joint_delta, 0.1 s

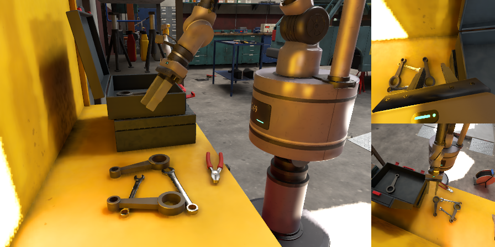R joints -4 33 125 -14 -21 17, 557 66 187, 61 15 -78, 23 -97 -1, 48. Torso joints 102. Camera 601 823 410, -19 -91 -36, -98 20 0

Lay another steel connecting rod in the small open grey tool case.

R462574494615435445500
